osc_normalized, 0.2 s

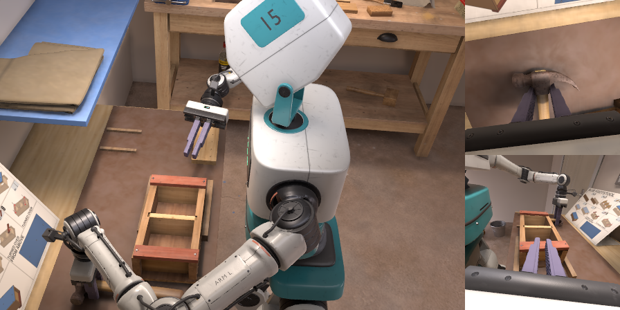R 302 -182 997, 24 93 -29, 97 -25 0, 14. L 502 204 869, 2 -8 -100, -2 -100 8, 31. Base. Camera 201 921 1974, -1 -75 -66, -100 -4 6

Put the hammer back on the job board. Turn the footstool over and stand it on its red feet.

[0.000, 0.000, 0.000, 0.000, 0.000, 0.000, 0.79, -0.002, -0.001, -0.005, 0.000, 0.000, 0.000, 0.16, 0.000, 0.000, 0.000]
